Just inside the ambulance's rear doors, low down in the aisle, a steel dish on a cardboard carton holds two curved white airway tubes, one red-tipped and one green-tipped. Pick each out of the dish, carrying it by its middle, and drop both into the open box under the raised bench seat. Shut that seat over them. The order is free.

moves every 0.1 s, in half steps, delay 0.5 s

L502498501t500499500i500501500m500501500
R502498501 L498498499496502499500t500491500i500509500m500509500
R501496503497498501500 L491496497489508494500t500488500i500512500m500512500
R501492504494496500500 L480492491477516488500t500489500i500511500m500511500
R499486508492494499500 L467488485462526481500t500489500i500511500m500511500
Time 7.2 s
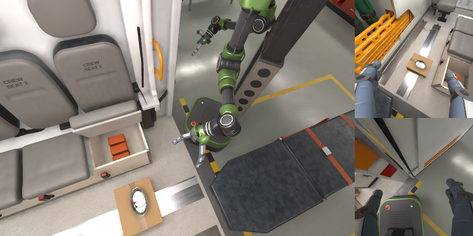C562 R553742540458590513538505592126t500425646i512574647m488574647e633651494 L523694309455573448429506570126t500575645i512426647m488426647e572655411

R498482512492492499500 L454484478448536474500t500489500i500511500m500511500
R496478518491492501500 L442480472435546468500t500489500i500511500m500511500
R495474521491492501500 L435478468427552465500t500489500i500511500m500511500
R496470526491490503500 L431478466422556461500t500489500i500511500m500511500
R494466532491490503500 L431478466424560458500t500489500i500511500m500511500
R494464536491490503500 L432476465424560456500t500489500i500511500m500511500
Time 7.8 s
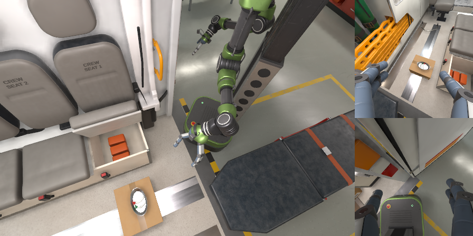C562 R553741541457590509536507593126t500425646i512574647m488574647e631651494 L520693307455569443437521575100t500559646i512442647m488442647e571655410

R492462542491492501500 L430476462427562454500t500499500i500501500m500501500
R491460546493492502500 L432476463429562453500t500490498i500508499m500508499
R490460547497494503500 L432476463430562449500t500495500i500504500m500504500
R491460552501496504500 L432476465433562448500t500490498i500508499m500508499
R491462552503496505500 L432474463434562446500t500480495i500517497m500517497
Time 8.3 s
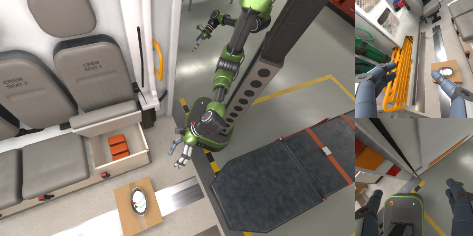C562 R552735545456590501529514595126t500425646i512574647m488574647e626653498 L506689300446549431477570568066t500542646i512459647m488459647e570655406

R490462554504498506500 L432474463436562445500t500501500i500501500m500501500
R489464553 L434474463437562441500t500507502i500496501m500496501
R489464553507500504500 L434472463440562440500
R487464552507500504500 L434472463441562438500
R487466551509502505500 L434472463441560436500
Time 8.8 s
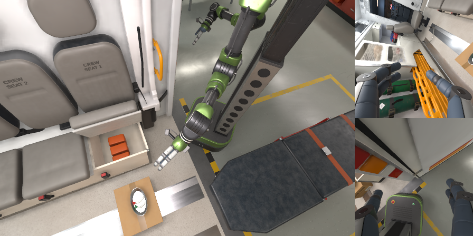C562 R549727554454589496525517595126t500425646i512574647m488574647e621654504 L492684292431537437527593524045t500531645i512468646m488468646e564654398

R488468549509502505500 L434472463444558433500
R489470545509502505500 L434472463446558429500
R491472539507500504500 L434470463448556428500
R491476533507500504500 L434472465451556427500
R492478529 L439472469454552430500
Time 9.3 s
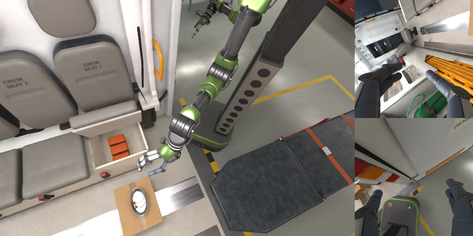C562 R547720565451587499524514596126t500425646i512574647m488574647e617655509 L477679285423544453561572467049t500534646i512468647m488468647e555650388

R494482523506502502500 L446476473460546436500
R496486520 L458478480467536447500
R497490514504500501500 L469484485477526461500
R501494511 L482488490485516476500
hold
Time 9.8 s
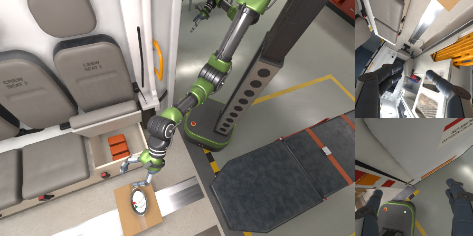C562 R544714573448585504524510597126t500425646i512574647m488574647e616655513 L464675277433565463561519423049t500534646i512467647m488467647e543643377

hold
hold
hold
hold
hold
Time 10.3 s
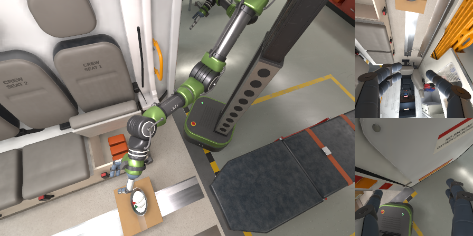C562 R543712576448585506524508597126t500425646i512574647m488574647e615655514 L456672273448577463543486411049t500534646i512467647m488467647e536638373

L506496502
R504498501
hold
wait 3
R502502501 L504500501
R502506501e500506500 L504504501e500506500
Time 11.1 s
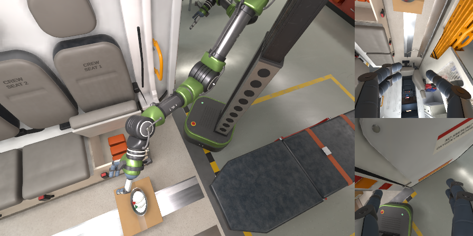C562 R543712577448585506524508597126t500425646i512574647m488574647e615655514 L456672273448577463543485411049t500534646i512467647m488467647e536638373

R502514501e500514500 L504512501e500514500
R502524501e500524500 L504520501e498524499
R502532501e500534500 L501528503e498532499
R502540501e500542500 L501538503e498542499
R504548501e500550500 L501546503e498548499
R504556501e500554500 L504554501e498552499
R504564501e499554502 L504562501e500554500
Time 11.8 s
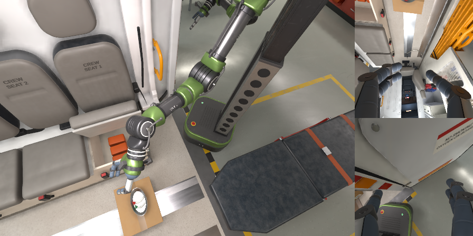C562 R543713577448585506524508597126t500425646i512574647m488574647e615657514 L456673273448577463543485411049t500534646i512467647m488467647e536640373

R502564501e499554502 L504560501e500554500
R501562503e499554502 L504558501e500554500
R501556503e500554500 L502554501e498554499
R502554501e500556500 L502552501e498554499
R502552501e501556498 L502552501e498554499
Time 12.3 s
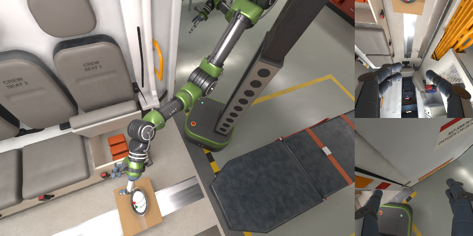C562 R543722577448585506524508597126t500425646i512574647m488574647e615666514 L456682273448577463543485411049t500534646i512467647m488467647e536650373

R502554501e501556498 L502552501e498554499
R502552501e500556500 L504552501e498554499
R502554501e500556500 L504552501e500554500
R504554501e500556500 L504552501e500554500
R504556501e500556500 L504554501e498554499
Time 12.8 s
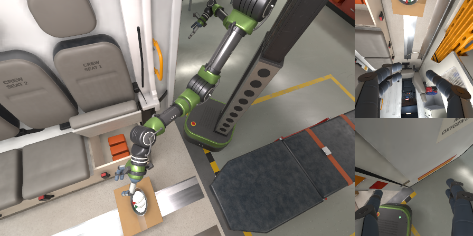C562 R543735577448585506524508597126t500425646i512574647m488574647e615677514 L456694273448577463543485411049t500534646i512467647m488467647e536661373

R504556501e500556500 L502552501e498554499
R502554501e500556500 L502552501e498554499
R502552501e500556500 L502550501e498554499
R502556501e500556500 L502554501e498554499
R502556501e500556500 L504554501e500556500
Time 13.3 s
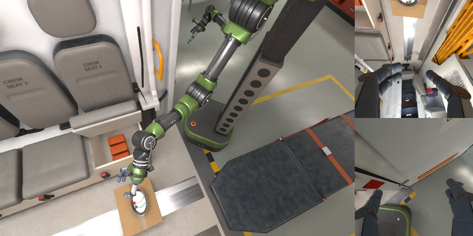C562 R543746577448585506524508597126t500425646i512574647m488574647e615688514 L456705273448577463543485411049t500534646i512467647m488467647e536672373

R502556501e500556500 L504554501e500556500
R502552501e500556500 L504552501e500556500
R502556501e500556500 L502554501e498554499
R502556501e500556500 L502552501e498554499
R502556501e500556500 L502552501e498554499
